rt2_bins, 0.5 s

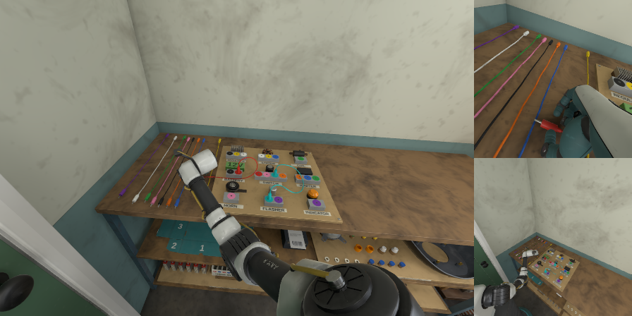R 665 -332 -2, 28 25 -93, 68 -73 0, 13, tips 17 28 107, 17 67 108, 6 44 74, -10 40 66, -22 39 60. Base. Head -41 34. Camera 92 -61 561, 59 -54 -60, -65 -76 4

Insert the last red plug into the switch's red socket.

0 128 128 118 128 128 128 219 128 128 128 128 128 128 128 128 128 128 128 128 128 128 128 128 128 128 128 128
